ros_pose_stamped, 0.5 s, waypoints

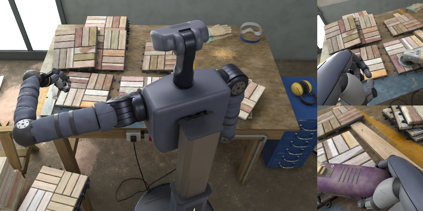R 380 -20 71, 60 31 -74, 35 -93 -11, 40, tips 14 11 127, 19 73 125, 3 59 127, -12 58 122, -28 60 109. L 471 381 323, -16 -44 -88, -94 34 0, 0, tips 18 -37 106, 19 -56 108, 6 -44 74, -10 -40 66, -21 -39 60. Base. Camera -650 366 1380, 62 -24 -75, -36 -93 1
right_pose: {position: {x: 0.3799, y: -0.0199, z: 0.0711}, orientation: {x: -0.921, y: -0.146, z: -0.343, w: 0.115}}
right_gripper: {position: 0.0402}
right_thumb: {thumb_x: 0.0135, thumb_y: 0.0108, thumb_z: 0.1269}
right_index: {index_x: 0.0193, index_y: 0.0727, index_z: 0.1250}
right_middle: {middle_x: 0.0028, middle_y: 0.0593, middle_z: 0.1266}
right_ring: {ring_x: -0.0122, ring_y: 0.0582, ring_z: 0.1220}
right_little: {little_x: -0.0284, little_y: 0.0603, little_z: 0.1094}
left_pose: {position: {x: 0.4715, y: 0.3806, z: 0.3234}, orientation: {x: 0.557, y: -0.795, z: 0.140, w: 0.198}}
left_gripper: {position: 0.0000}
left_thumb: {thumb_x: 0.0179, thumb_y: -0.0374, thumb_z: 0.1062}
left_index: {index_x: 0.0186, index_y: -0.0562, index_z: 0.1077}
left_middle: {middle_x: 0.0063, middle_y: -0.0439, middle_z: 0.0744}
left_ring: {ring_x: -0.0096, ring_y: -0.0401, ring_z: 0.0659}
left_little: {little_x: -0.0209, little_y: -0.0389, little_z: 0.0595}
base: {forward: 0.0000, left: 0.0000, turn_left: 0.000}

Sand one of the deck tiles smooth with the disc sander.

right_pose: {position: {x: 0.4256, y: 0.0356, z: 0.0742}, orientation: {x: -0.909, y: -0.185, z: -0.349, w: 0.133}}
right_gripper: {position: 0.0253}
right_thumb: {thumb_x: 0.0188, thumb_y: 0.0345, thumb_z: 0.1255}
right_index: {index_x: 0.0201, index_y: 0.0535, index_z: 0.1199}
right_middle: {middle_x: 0.0043, middle_y: 0.0463, middle_z: 0.1206}
right_little: {little_x: -0.0280, little_y: 0.0606, little_z: 0.1094}
left_pose: {position: {x: 0.4710, y: 0.3811, z: 0.3229}, orientation: {x: 0.557, y: -0.794, z: 0.140, w: 0.198}}
left_thumb: {thumb_x: 0.0177, thumb_y: -0.0375, thumb_z: 0.1066}
left_index: {index_x: 0.0187, index_y: -0.0562, index_z: 0.1074}
left_middle: {middle_x: 0.0060, middle_y: -0.0436, middle_z: 0.0747}
left_ring: {ring_x: -0.0098, ring_y: -0.0400, ring_z: 0.0657}
left_little: {little_x: -0.0213, little_y: -0.0391, little_z: 0.0599}
base: {forward: 0.0000, left: 0.0000, turn_left: -0.001}
